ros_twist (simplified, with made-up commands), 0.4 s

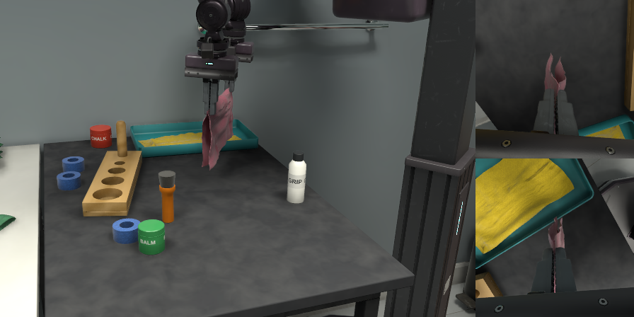R 450 20 188, 4 2 -100, -90 -43 -4, 2. L 350 231 187, 3 1 -100, 90 43 3, 2. Base. Camera -348 1125 487, 53 -77 -35, -82 -58 2

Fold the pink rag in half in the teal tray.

right_twist: {linear: {x: -0.006, y: -0.080, z: -0.003}, angular: {x: 0.04, y: -0.20, z: -0.96}}
right_gripper: {position: 0.002}
left_twist: {linear: {x: 0.210, y: -0.030, z: -0.002}, angular: {x: 0.05, y: -0.19, z: -0.95}}
left_gripper: {position: 0.000}
cmd_vel: {linear: {x: 0.000, y: 0.000}, angular: {z: 0.000}}
